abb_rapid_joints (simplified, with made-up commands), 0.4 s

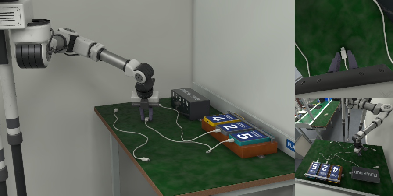R joints -81 89 110 113 118 80 -116, 647 265 755, 7 34 -94, 98 -21 0, 23. Torso joints 621. Base. Camera 479 -1587 1403, 9 95 -29, 99 -10 -2
MoveAbsJ [-81.1,88.6,110.0,113.1,118.4,80.5,-116.4], v10, fine, tool0;
g_MoveTo 23.2;
Set_torso [620.6];
Set_base [0.0,0.0,0.0];

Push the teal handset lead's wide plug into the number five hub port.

MoveAbsJ [-81.0,88.6,110.0,113.1,118.4,80.5,-116.4], v10, fine, tool0;
g_MoveTo 0.2;
Set_base [0.1,0.0,0.0];
